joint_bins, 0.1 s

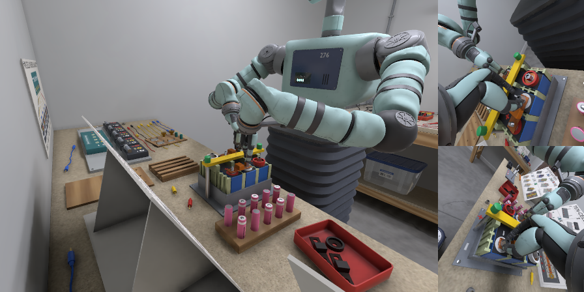R joints 36 40 -44 120 80 -83 23, 369 -55 121, 0 0 -100, 37 93 0, 1, tips 11 30 104, 14 50 105, 5 37 55. L joints 51 28 -40 86 124 -111 -30, 422 50 136, -1 0 -100, 49 87 0, 10, tips 13 -24 104, 13 -55 105, 5 -36 62. Torso joints 353. Base. Camera 832 476 378, -55 -76 -34, -81 58 2

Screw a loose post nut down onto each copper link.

128 128 128 128 128 128 128 0 128 128 128 128 128 128 128 128 128 128 128 128 128 128 128 128 30 128 128 128 128 128 128 128 128 128 128 128 128 128
